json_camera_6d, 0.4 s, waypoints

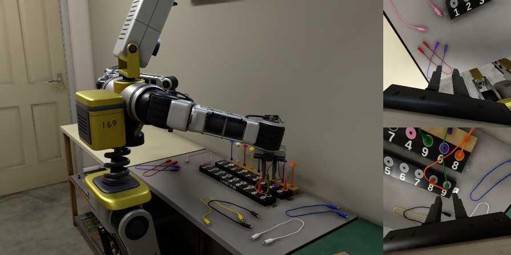R 293 181 1315, 3 94 33, 94 9 -34, 25. L -96 5 1589, 1 97 26, -2 26 -96, 25. Base. Camera 643, -1 -96 -27
{"right": {"position": [0.293, 0.181, 1.315], "rotation": [0.348, -0.325, 0.879, 0.937, 0.088, -0.339], "gripper": 0.025}, "left": {"position": [-0.096, 0.005, 1.589], "rotation": [1.000, 0.000, -0.020, -0.019, 0.262, -0.965], "gripper": 0.025}, "base": [0.000, 0.000, 0.000]}

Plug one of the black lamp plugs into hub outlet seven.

{"right": {"position": [0.255, 0.196, 1.290], "rotation": [0.034, -0.053, 0.998, 0.999, 0.007, -0.034], "gripper": 0.025}, "left": {"position": [-0.096, 0.005, 1.589], "rotation": [1.000, 0.000, -0.020, -0.019, 0.262, -0.965], "gripper": 0.025}, "base": [0.000, 0.000, 0.000]}
